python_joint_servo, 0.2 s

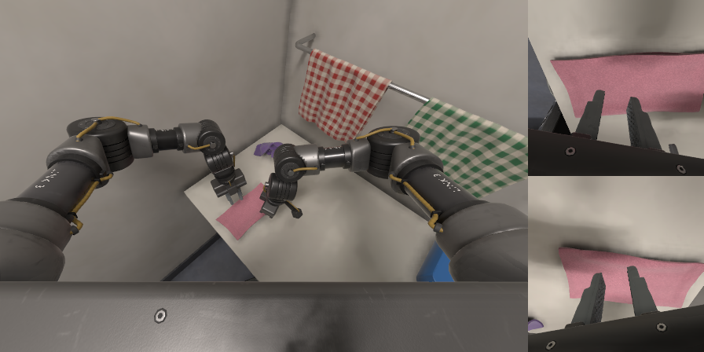R joints 68 9 -101 100 -69 -32 112, 432 -18 90, 16 15 -98, -89 44 -8, 29. L joints 72 19 -100 86 -69 -4 4, 466 108 90, -16 -15 -98, 47 -88 6, 29. Torso joints 855. Base. Head 0 56. Camera 121 0 758, 56 0 -83, 0 -100 0
right.servo_j([1.195, 0.160, -1.762, 1.743, -1.211, -0.561, 1.947])
right.gripper.move(0.029)
left.servo_j([1.259, 0.326, -1.748, 1.507, -1.198, -0.068, 0.064])
left.gripper.move(0.029)
torso.move(0.855)
base.move(0.000, 0.000, 0.000)
head.move(0.001, 0.977)

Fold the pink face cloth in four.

right.servo_j([1.161, 0.127, -1.751, 1.691, -1.206, -0.580, 2.029])
left.servo_j([1.234, 0.299, -1.731, 1.433, -1.196, -0.072, 0.158])
base.move(0.000, 0.000, -0.001)
